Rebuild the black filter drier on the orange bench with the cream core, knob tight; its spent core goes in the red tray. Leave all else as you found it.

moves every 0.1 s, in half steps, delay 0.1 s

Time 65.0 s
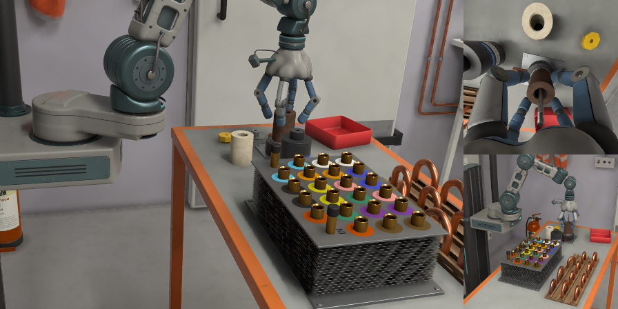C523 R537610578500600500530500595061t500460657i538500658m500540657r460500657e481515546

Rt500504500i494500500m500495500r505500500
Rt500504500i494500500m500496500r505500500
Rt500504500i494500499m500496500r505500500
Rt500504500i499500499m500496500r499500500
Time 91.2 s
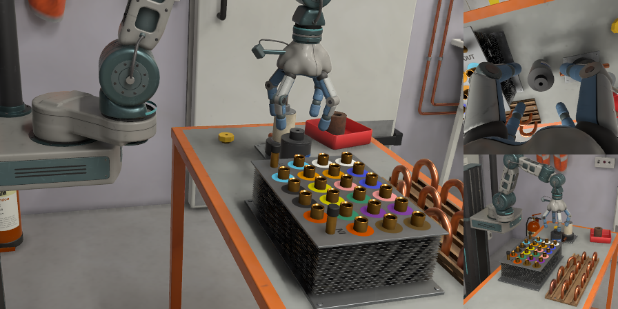C523 R540599542500600500565500576102t500439658i561500658m500561657r439500657e473512528

R500502500t500501500i499500500m500499500r501500500
R500518500t500505500i495500500m500495500r505500500
R500538500
R502554500t500505500i495500500m500495500r505500500
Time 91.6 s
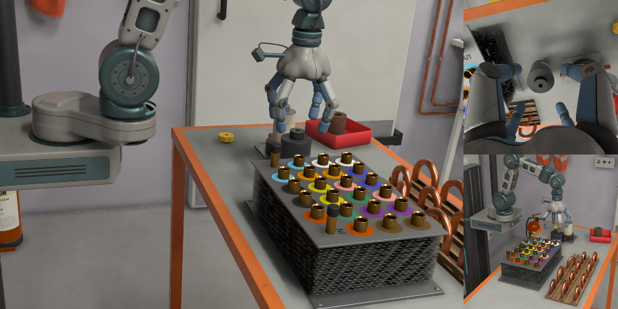C523 R540603542500600500564500576096t500443658i558500658m500558657r442500657e474512528

R502562502t500505500i495500500m500495500r505500500
R500558502t500505500i495500500m500495500r505500500
R500552500t500505500i495500500m500495500r505500500
R500542500t500505500i495500500m500495500r505500500
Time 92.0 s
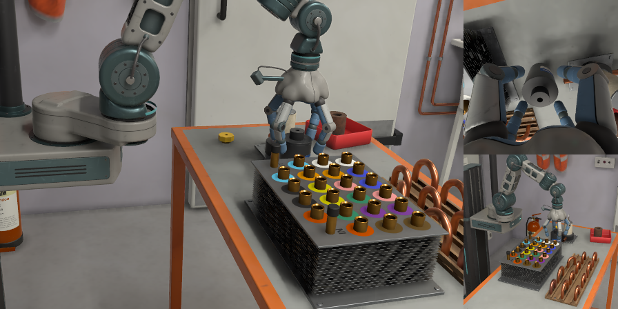C523 R541614542500600500564500576086t500448658i553500658m500553657r447500657e478514529

R500534500t500505500i495500500m500495500r505500500
R500524500t500505500i495500500m500495500r505500500
R500516500t500505500i495500500m500495500r505500500
Rt500505500i495500500m500495500r505500500
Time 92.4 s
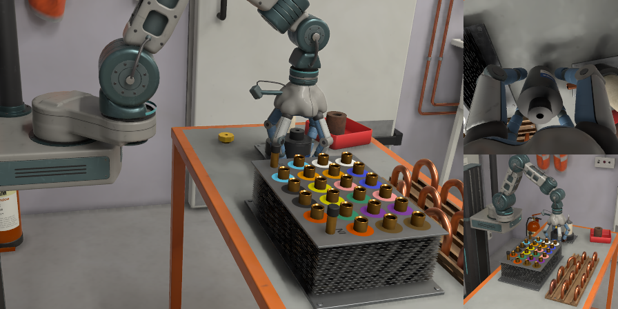C523 R541621542500600500564500576075t500453658i548500658m500548658r452500658e482516529

R500502500t500505500i495500500m500495500r505500500
Rt500505500i495500500m500495500r505500500
Rt500505500i495500500m500495500r505500500
Rt500500499i495500500m500495500r505500500
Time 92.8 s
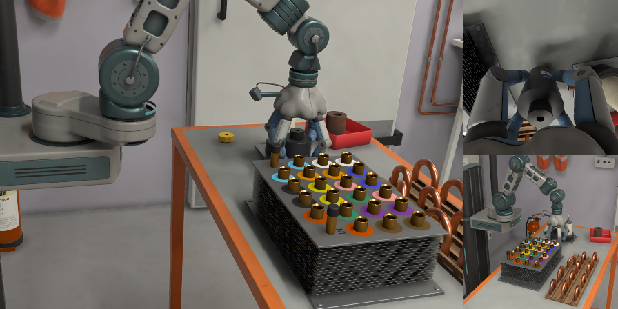C523 R541621542500600500565500576063t500459658i542500658m500541658r458500658e482516529

Rt500499500i498500500m500495500r501500500
Rt500509497i488500496m500488496r512500496
Rt500519494i475500491m500476491r525500491
Rt500526491i465500485m500467485r535500485
hold
Rr533500486
R500492500t500523492
R500480500
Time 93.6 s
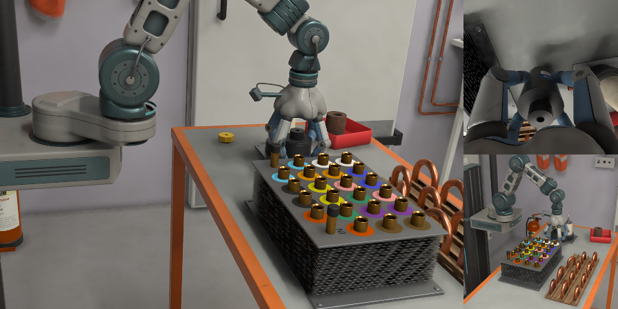C523 R541621542500600500564500576059t500460657i539500657m500539657r461500657e482516530

R500458502500492500500
R500434502500478500500
R498412506500466500500
R498398512500460500500
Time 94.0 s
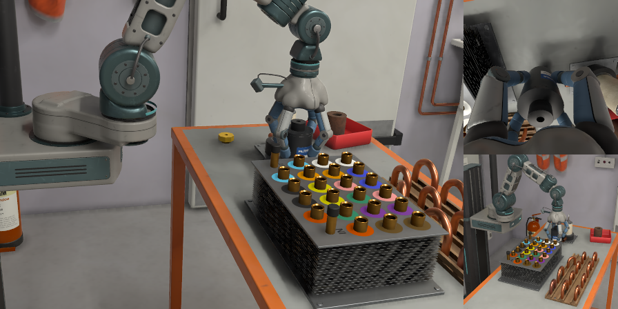C523 R541614543500600500559500581059t500460657i539500657m500539657r461500657e479514529

R498396520500460500500
R498398528500462500500
R496404540500462500500
R494410552500460500500e492498510
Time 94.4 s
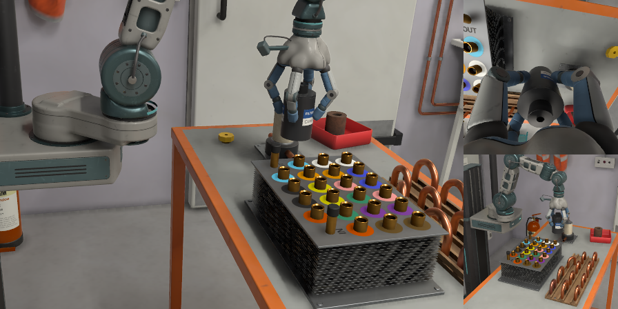C523 R540591547500600500531500595059t500460657i539500657m500539657r461500657e471511530

R494422564500462500500
R494434574500464500500
R494450582500468500500
R492468586500472500500
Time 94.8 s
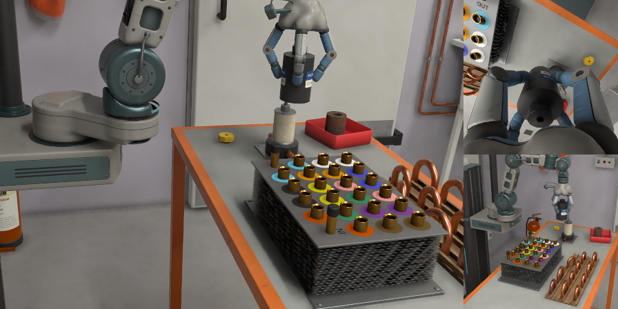C523 R539577561500600500503500600059t500460657i539500657m500539657r461500657e473512535

R492488574500472500500
R494502560500470500500
R496508542500468500500
R498510524500466500500
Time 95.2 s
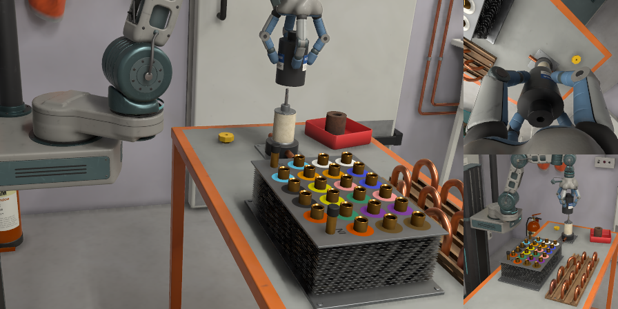C523 R538575575500600500485500599059t500460657i539500657m500539657r461500657e475512540

R498506510502472498500i467499486r533499486
R498502502502484500500i467499486r533499486
R498496500i467499486r533499486
R500494500500500500500i467499486r533499486
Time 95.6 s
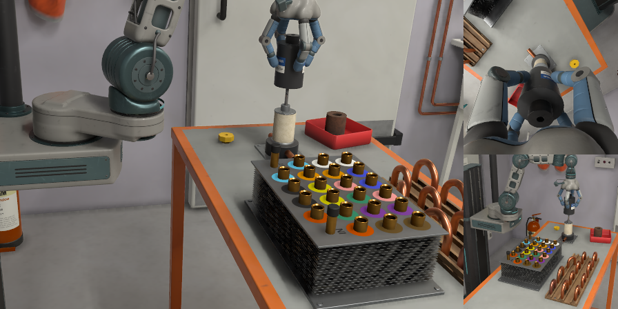C523 R537577578500600500466500594059t500460657i539500657m500539657r461500657e476513541

Ri467499486r533499486
Ri467499486r533499486
R498498500i467498486r533498486
R498518500i467498486r533498486
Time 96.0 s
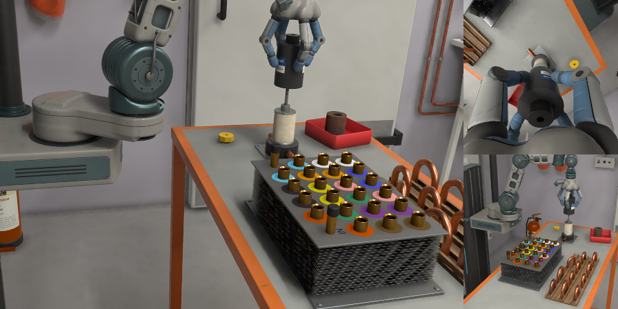C523 R538577578500600500466500594059t500460657i539500657m500539657r461500657e475513541

R496540500i467498486r533498486
R498554498i467498486r533498486
R498556498i467498486r533498486
R498546498i467498486r533498486
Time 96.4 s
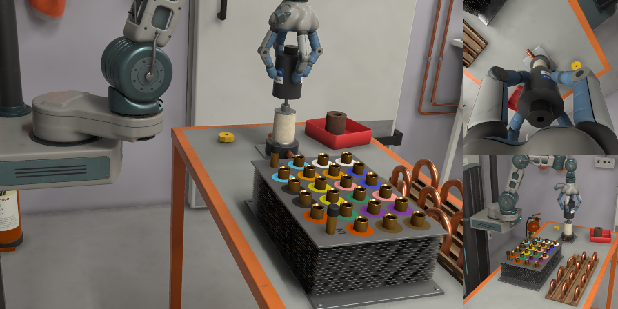C523 R537587578500600500466500594059t500460657i539500657m500539657r461500657e476513541

R498532500i467498486r533498486
R500526500i467498486r533498486
R500528500i467498486r533498486
R498534500i467498486r533498486
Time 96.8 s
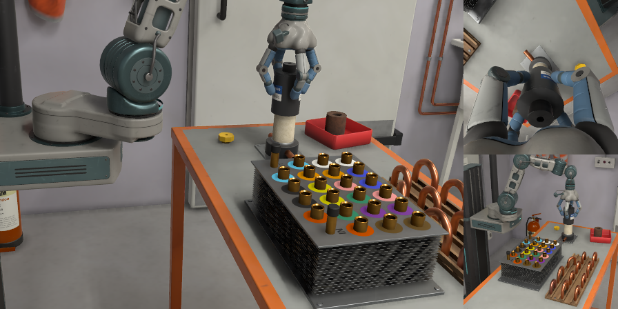C523 R537595578500600500466500594059t500460657i539500657m500539657r461500657e477514542

R498536500i467498485r533498486
R498530498i467498485r533498485
R500520498i467498485r533498485
R498520498i467498485r533498485
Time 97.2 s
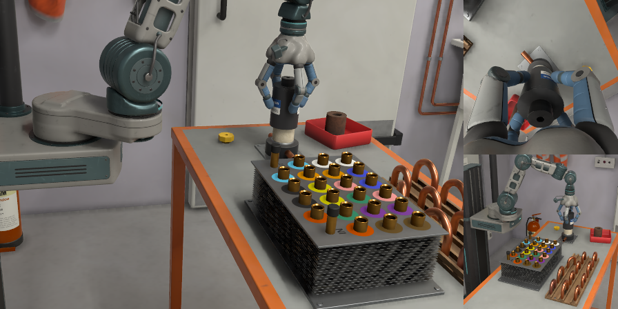C523 R537603578500600500466500594059t500460657i539500657m500539657r461500657e479515542

R500524500i467498485r533498485
R500528500i467498485r533498485
R500526500t500522492i467498485r533498485
R498518500i467498485r533498485
